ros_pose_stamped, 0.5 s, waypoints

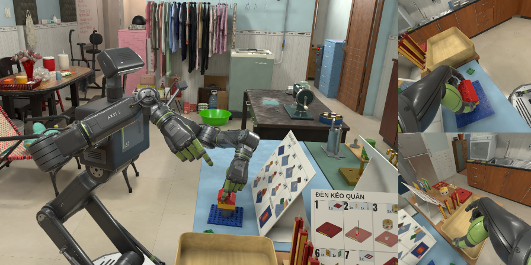R 526 -295 352, 50 41 -76, 64 -77 0, 54, tips 15 0 124, 14 94 125, 7 43 74, -10 40 66, -21 39 60. L 514 -41 99, -31 -8 -95, -25 97 0, 40, tips 16 -8 124, 15 -81 125, 6 -45 63, -10 -43 56, -22 -42 51. Base. Camera 850 -1145 739, -35 88 -33, 92 38 3
right_pose: {position: {x: 0.5264, y: -0.2955, z: 0.3516}, orientation: {x: -0.883, y: -0.317, z: -0.325, w: 0.116}}
right_gripper: {position: 0.0539}
right_thumb: {thumb_x: 0.0149, thumb_y: -0.0001, thumb_z: 0.1240}
right_index: {index_x: 0.0145, index_y: 0.0943, index_z: 0.1252}
right_middle: {middle_x: 0.0066, middle_y: 0.0433, middle_z: 0.0744}
right_ring: {ring_x: -0.0098, ring_y: 0.0402, ring_z: 0.0662}
right_little: {little_x: -0.0214, little_y: 0.0395, little_z: 0.0597}
left_pose: {position: {x: 0.5145, y: -0.0409, z: 0.0995}, orientation: {x: 0.125, y: -0.979, z: 0.022, w: 0.161}}
left_gripper: {position: 0.0398}
left_thumb: {thumb_x: 0.0162, thumb_y: -0.0083, thumb_z: 0.1244}
left_index: {index_x: 0.0152, index_y: -0.0808, index_z: 0.1254}
left_middle: {middle_x: 0.0061, middle_y: -0.0452, middle_z: 0.0626}
left_ring: {ring_x: -0.0103, ring_y: -0.0431, ring_z: 0.0561}
left_little: {little_x: -0.0218, little_y: -0.0415, little_z: 0.0513}
base: {forward: 0.0000, left: 0.0000, turn_left: 0.000}

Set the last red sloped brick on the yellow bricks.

right_pose: {position: {x: 0.5262, y: -0.2953, z: 0.3516}, orientation: {x: -0.883, y: -0.318, z: -0.325, w: 0.116}}
right_gripper: {position: 0.0536}
right_thumb: {thumb_x: 0.0151, thumb_y: 0.0005, thumb_z: 0.1244}
right_index: {index_x: 0.0146, index_y: 0.0948, index_z: 0.1250}
right_middle: {middle_x: 0.0066, middle_y: 0.0433, middle_z: 0.0737}
right_ring: {ring_x: -0.0098, ring_y: 0.0403, ring_z: 0.0656}
right_little: {little_x: -0.0213, little_y: 0.0390, little_z: 0.0593}
left_pose: {position: {x: 0.5148, y: -0.0407, z: 0.0969}, orientation: {x: 0.123, y: -0.979, z: 0.022, w: 0.158}}
left_gripper: {position: 0.0243}
left_thumb: {thumb_x: 0.0162, thumb_y: -0.0322, thumb_z: 0.1213}
left_index: {index_x: 0.0168, index_y: -0.0579, index_z: 0.1214}
left_middle: {middle_x: 0.0061, middle_y: -0.0444, middle_z: 0.0631}
left_ring: {ring_x: -0.0106, ring_y: -0.0427, ring_z: 0.0556}
left_little: {little_x: -0.0214, little_y: -0.0415, little_z: 0.0512}
base: {forward: 0.0002, left: -0.0001, turn_left: 0.000}
